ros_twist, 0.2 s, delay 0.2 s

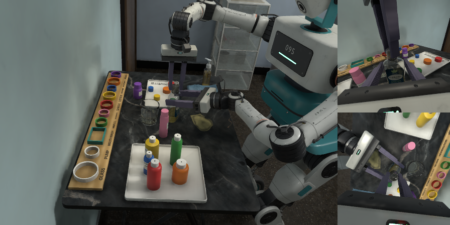R 506 -150 158, 0 0 -100, 98 -19 0, 31. L 512 -154 104, 74 -63 -24, -65 -76 0, 74. Base. Camera 848 784 710, -27 -78 -56, -96 28 7

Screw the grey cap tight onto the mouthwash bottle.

right_twist: {linear: {x: -0.001, y: 0.000, z: -0.001}, angular: {x: -0.01, y: 0.02, z: -0.13}}
right_gripper: {position: 0.018}
left_twist: {linear: {x: 0.000, y: 0.000, z: 0.000}, angular: {x: 0.00, y: 0.00, z: 0.00}}
left_gripper: {position: 0.065}
cmd_vel: {linear: {x: 0.000, y: 0.000}, angular: {z: 0.00}}
